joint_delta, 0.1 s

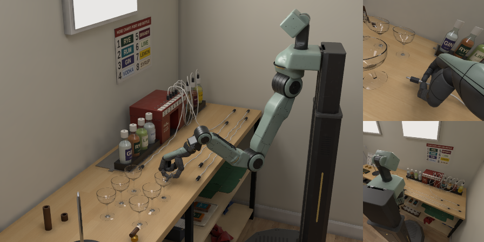R joints -38 20 109 -18 -91 49, 594 346 24, 10 30 -95, 98 -21 3, 0, tips 23 44 129, 25 63 131, 8 53 78, -13 49 71. Torso joints 516. Base. Camera 155 2368 1125, 17 -91 -37, -98 -19 0

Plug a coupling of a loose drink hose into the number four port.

R511538508442431427500t500507497i501493496m500501498r500501498 B500500500
